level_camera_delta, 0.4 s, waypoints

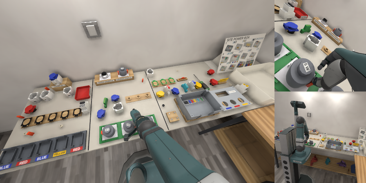R -20 575 178, -8 100 -3, -27 1 96, 13, tips 14 29 124, 16 69 125, 6 43 74. Base. Head 76 55. Camera 634, 0 82 58, 100 0 0

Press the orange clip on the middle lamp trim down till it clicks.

R501516503501500500503t502497501i500500500m500500500 B500500500
